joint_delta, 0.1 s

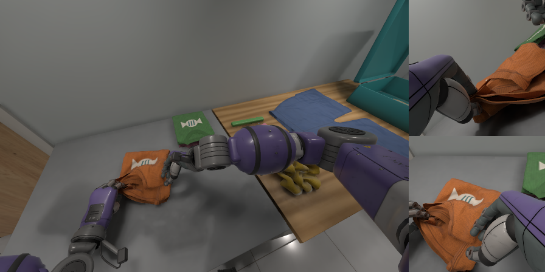R joints 88 38 -85 124 40 -56 98, 397 66 864, -28 57 -77, 96 17 -22, 18, tips 15 30 124, 21 63 125, 4 64 125, -13 63 122. L joints 82 69 -121 130 -55 -78 116, 408 226 816, 66 3 -75, -75 11 -65, 0, tips 12 -44 122, 18 -57 126, 3 -57 126, -13 -50 122. Torso joints 404. Base. Head -11 47. Camera 174 -16 1284, 67 -14 -73, -20 -98 0

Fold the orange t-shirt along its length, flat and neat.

R501512488510448534457502t500499500i500501500m500502500r500503500 Lt508475487i502521491m502511495 B500500500 E501500
